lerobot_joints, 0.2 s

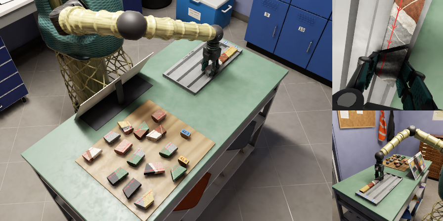R joints 114 11 57 93 -65 -62 -12, 735 105 45, 0 0 -100, 99 -15 0, 47. Torso joints 609. Base. Camera 1223 -1081 1210, -35 54 -77, 84 54 0
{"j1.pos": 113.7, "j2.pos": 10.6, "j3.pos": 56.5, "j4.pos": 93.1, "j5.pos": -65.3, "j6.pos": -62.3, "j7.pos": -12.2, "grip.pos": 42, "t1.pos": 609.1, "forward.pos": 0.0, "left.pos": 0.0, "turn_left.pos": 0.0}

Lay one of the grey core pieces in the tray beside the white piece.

{"j1.pos": 113.1, "j2.pos": 10.4, "j3.pos": 56.5, "j4.pos": 92.8, "j5.pos": -65.2, "j6.pos": -61.8, "j7.pos": -12.4, "grip.pos": 53, "t1.pos": 609.2, "forward.pos": 0.1, "left.pos": 0.0, "turn_left.pos": 0.0}
